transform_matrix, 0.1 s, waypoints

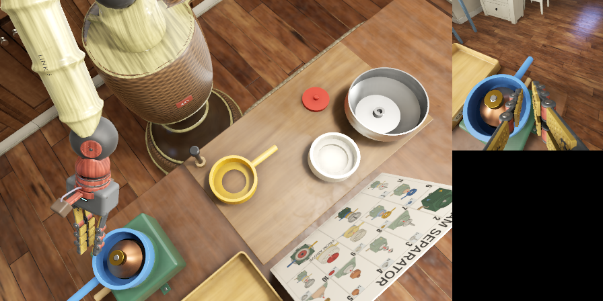R 516 -387 219, 36 -59 -72, -83 -55 3, 17. Camera 764 -96 939, -34 10 -94, 54 83 -11
matrix: 0.416 -0.834 0.361 0.516 -0.588 -0.550 -0.593 -0.387 0.693 0.034 -0.720 0.219; gripper: 0.017

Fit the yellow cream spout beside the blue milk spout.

matrix: 0.415 -0.834 0.364 0.515 -0.592 -0.551 -0.589 -0.383 0.691 0.029 -0.722 0.221; gripper: 0.030
